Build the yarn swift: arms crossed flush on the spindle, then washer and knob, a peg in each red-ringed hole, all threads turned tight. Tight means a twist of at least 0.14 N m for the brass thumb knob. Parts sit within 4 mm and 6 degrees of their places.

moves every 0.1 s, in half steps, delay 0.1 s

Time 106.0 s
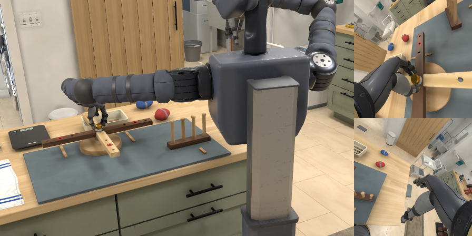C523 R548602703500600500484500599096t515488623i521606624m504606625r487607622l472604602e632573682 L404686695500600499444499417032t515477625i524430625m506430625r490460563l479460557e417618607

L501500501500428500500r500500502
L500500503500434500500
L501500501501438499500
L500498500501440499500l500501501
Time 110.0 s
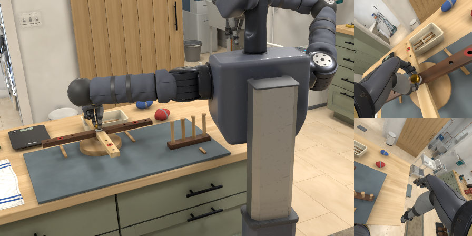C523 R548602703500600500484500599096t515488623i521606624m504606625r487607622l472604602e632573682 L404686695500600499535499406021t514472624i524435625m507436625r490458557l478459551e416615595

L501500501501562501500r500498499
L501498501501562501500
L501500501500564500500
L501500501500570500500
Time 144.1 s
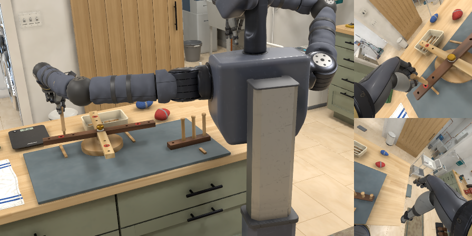C523 R548602703500600500484500599096t515488623i521606624m504606625r487607622l472604602e632573682 L369662682501600500505500400005t515462624i524439625m506445625r490458556l478458551e416613594

hold
L501500499t501490497m500501500
hold
hold
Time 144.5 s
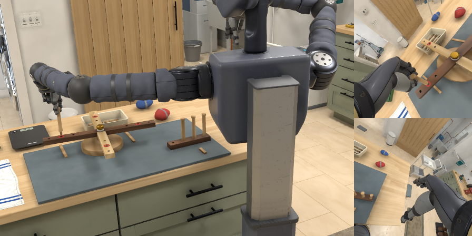C523 R549602703500600500484500599096t515488623i521606624m504606625r487607622l472604602e632572682 L367662682500600500506500400006t515462624i524439625m506444625r490458556l478458551e416613597

L497502497503500500500
L494504497506498497500
L496506496
L500510497
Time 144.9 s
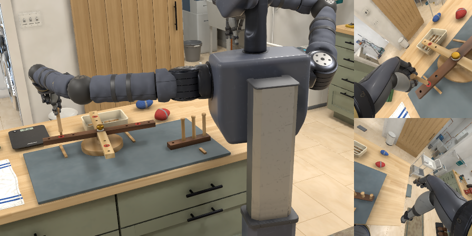C523 R548602703500600500484500599096t515488623i521606624m504606625r487607622l472604602e632572682 L366663682502600502507502400006t515462624i524439625m506444625r490458556l478458551e416613597

L501514499
L500514500
L500508500
hold
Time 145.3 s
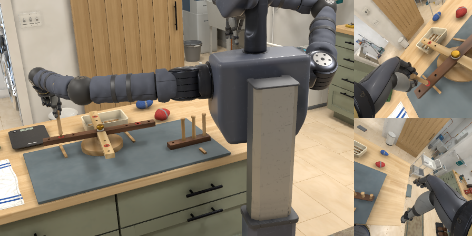C523 R548602703500600500484500599096t515488623i521606624m504606625r487607622l472604602e632572682 L366666681502600502507502400006t515462624i524439625m506444625r490458556l478458551e416614597

hold
L499506499501502499500
L496514499501502496500t503486495i498511496m500504498
L494520500501500496500t503485494
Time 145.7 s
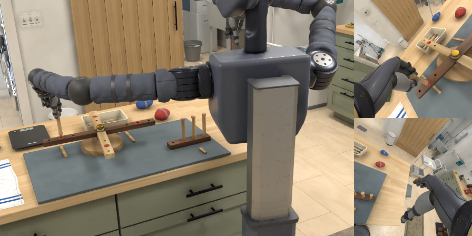C523 R549602703500600500484500599096t515488623i521606624m504606625r487607622l472604602e632572682 L366667681503600503506503400005t515462624i524439625m506445625r490458556l478458551e416614598

L497522500501500496500t503484494i498512496
L499522499
L499520499
L497516500
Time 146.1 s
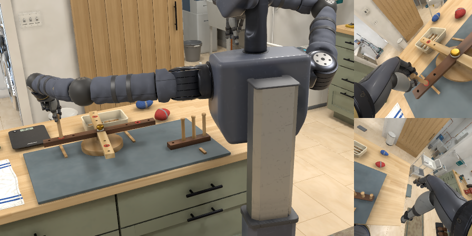C523 R549602703500600500484500599096t515488623i521606624m504606625r487607622l472604602e632572682 L365671681505600504506504400004t515461624i524439625m506445624r490458556l478458551e416615599

L500512500499500499500t502489496i498510497
Lt501496499i499503499m500501500
L500510500t500501500i500499500m500499500
L501502501497500503500t500502500i500498500m500497500
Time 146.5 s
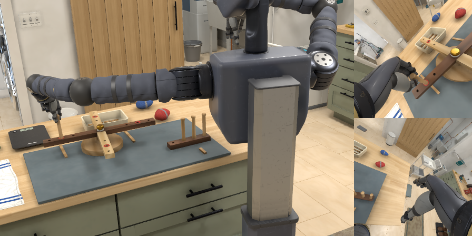C523 R549602703500600500484500599096t515488623i521606624m504606625r487607622l472604602e632572682 L365671681506600504506504400005t515462624i524438625m506446624r490458556l478458551e416616599

L504492501499500504500t500503500i500497500m500495501
L504490501499500504500t500504500i500496500m500494501
Lt500510500i500492500m500490501r500500503l500501501
Li500494500m500491500r500501504l501502505
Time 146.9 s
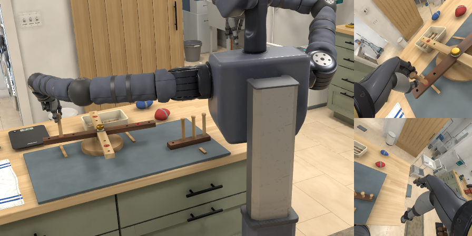C523 R549602703500600500484500599096t515488623i521606624m504606625r487607622l472604602e632572682 L366670681503600503506502400016t514467624i524433625m506439625r490458556l478458551e416615598

Li500499500r500502507l500501504
Lt501503500i500503500m500497500r500501504l500501503
Lr500499503l500500502
L501498499r500500502
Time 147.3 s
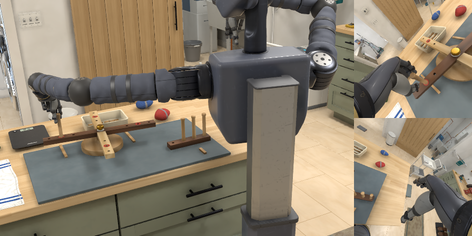C523 R548602703500600500484500599096t515488623i521606624m504606625r487607622l472604602e632572682 L366671681503600503506502400026t515473624i524432626m506432625r490459562l478460555e416615598

L501496499l501500502
L501482499r500500502
L501464501r500500502l500500502
L513456502500498500500
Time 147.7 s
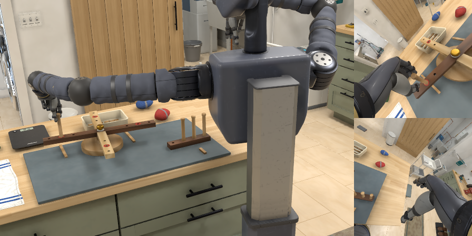C523 R548602703500600500484500599096t515488623i521606624m504606625r487607622l472604602e632572682 L366668681503600503506502400026t515474624i524433625m506432625r490459564l479460558e416615598

L530458502500496500500r500501501l500500501
L559476503500492500500
L593498506500490500500
L613512507500488500500l501501501
